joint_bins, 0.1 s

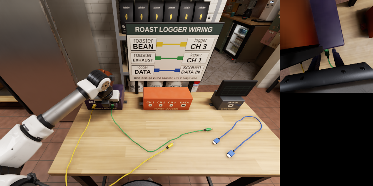R joints -84 87 78 121 99 86 142, 690 172 61, 33 2 -94, 3 -100 -1, 38. Torso joints 626. Base. Camera 255 3 526, 76 3 -65, 4 -100 0

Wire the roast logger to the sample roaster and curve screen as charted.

123 130 124 128 123 130 132 87 128 128 128 128
